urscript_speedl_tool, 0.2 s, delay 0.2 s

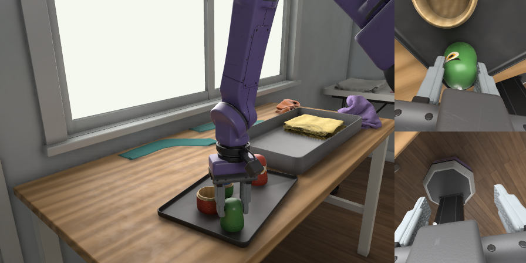R 560 127 790, 0 100 0, 94 0 34, 94. L 69 368 601, 0 100 0, 99 0 17, 44. Base. Camera 418, -1 30 95, 100 2 0

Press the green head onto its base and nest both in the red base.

speedl(in_tool([0.000, 0.000, 0.000, 0.00, 0.00, 0.00]), a=5) # right
rq_move(0) # right
speedl(in_tool([0.056, 0.006, -0.109, 0.00, 0.00, 0.00]), a=5) # left
rq_move(162) # left
set_base([0.000, 0.000, 0.00])
